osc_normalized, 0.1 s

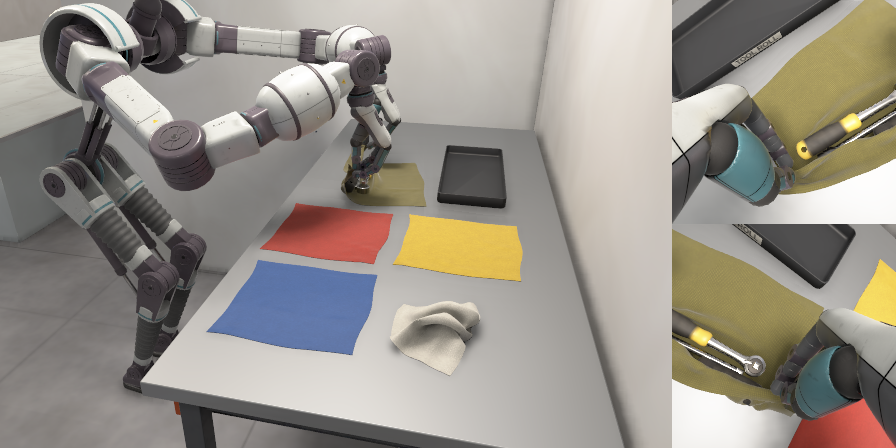R 767 -151 947, -47 -2 -88, 88 5 -47, 0, tips 19 63 148, 30 64 154, 4 69 155. L 755 85 939, -47 -4 -88, -88 -5 47, 0, tips 22 -50 151, 26 -68 153, 9 -56 79. Base. Camera 1040 -1446 1435, -22 87 -44, 97 24 0

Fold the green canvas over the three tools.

[0.005, 0.000, -0.003, 0.000, 0.014, 0.000, 1.00, 0.000, 0.000, 0.000, 0.000, 0.000, 0.000, 0.000, 0.000, 0.000, 0.011, 0.001, 0.000, -0.001, 0.014, 0.000, 1.00, 0.000, 0.000, 0.000, 0.000, 0.000, 0.000, 0.000, 0.000, 0.000, 0.000, 0.000, 0.000]
